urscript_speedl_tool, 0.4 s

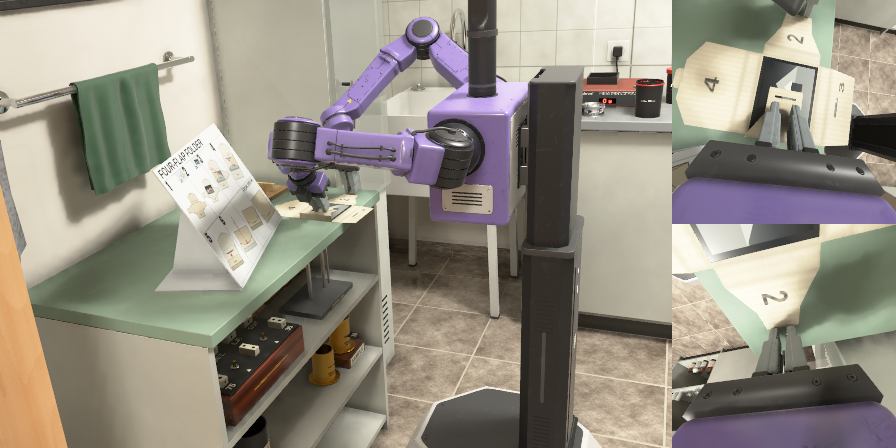R -1 604 1896, 13 96 25, -89 0 46, 11. L -85 596 1733, 25 81 54, 90 1 -44, 15. Base. Camera 626, -3 35 94, 100 8 0

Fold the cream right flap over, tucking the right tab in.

speedl(in_tool([0.007, 0.000, 0.008, 0.00, 0.00, 0.00]), a=5) # right
rq_move(225) # right
speedl(in_tool([0.000, 0.000, 0.000, 0.00, 0.00, 0.00]), a=5) # left
rq_move(213) # left
set_base([0.000, 0.000, 0.000])
